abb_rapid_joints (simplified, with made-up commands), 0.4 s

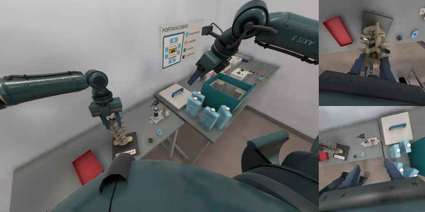R joints 122 74 -102 122 -82 79 23, 424 -274 418, 37 18 -91, 44 -90 0, 66. L joints 95 26 -106 92 108 -84 -118, 425 96 244, -26 1 -96, -1 -100 0, 41. Torso joints 478. Base. Camera 106 -23 647, 67 -20 -72, -29 -96 0
T_ROB_R: MoveAbsJ [121.8,73.8,-102.2,122.2,-82.0,78.6,23.4], v10, fine, tool0;
T_ROB_R: g_MoveTo 66.2;
T_ROB_L: MoveAbsJ [95.0,26.3,-105.5,91.7,107.9,-83.9,-118.4], v10, fine, tool0;
T_ROB_L: g_MoveTo 41.1;
Set_torso [477.6];
Set_base [0.0,0.0,0.0];

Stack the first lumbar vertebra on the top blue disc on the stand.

T_ROB_R: MoveAbsJ [121.9,73.8,-102.1,122.2,-81.9,78.6,23.4], v10, fine, tool0;
T_ROB_L: MoveAbsJ [94.9,26.2,-105.6,91.7,107.8,-83.8,-118.5], v10, fine, tool0;
T_ROB_L: g_MoveTo 66.1;
Set_base [-0.1,-0.1,0.0];
